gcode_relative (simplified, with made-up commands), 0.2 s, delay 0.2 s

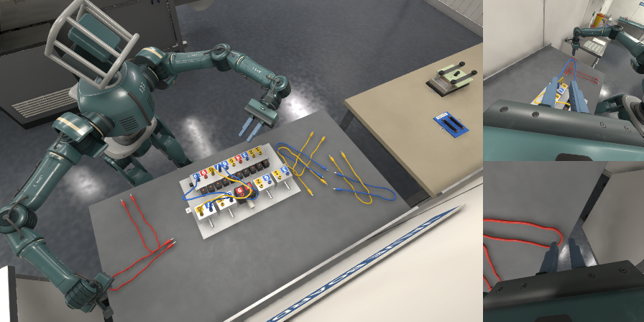R 376 -587 927, -16 1 -99, 3 -100 -1, 21. L 587 60 1260, -14 -91 -40, -99 15 0, 23. Base. Camera 814 -380 1955, -24 44 -87, 87 50 1

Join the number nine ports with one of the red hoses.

T1 G91 G1 X0.0 Y0.9 Z-15.1 A0.0 B0.1 C-0.5 S21.3
